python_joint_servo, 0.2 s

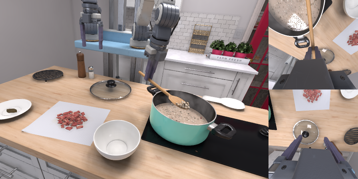R joints -34 17 104 0 59 34, 608 38 1179, 0 0 -100, 0 -100 0, 80. L joints 25 33 97 5 62 21, 656 340 1091, -15 -16 -98, 75 -66 -1, 11. Torso joints 836. Camera 1221 440 1321, -85 -24 -46, -31 95 8
right.servo_j([-0.597, 0.289, 1.818, -0.001, 1.035, 0.597])
right.gripper.move(0.080)
left.servo_j([0.440, 0.582, 1.693, 0.092, 1.074, 0.359])
left.gripper.move(0.011)
torso.move(0.836)

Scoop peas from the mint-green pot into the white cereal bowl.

left.servo_j([0.356, 0.604, 1.659, 0.087, 1.095, 0.316])
left.gripper.move(0.000)
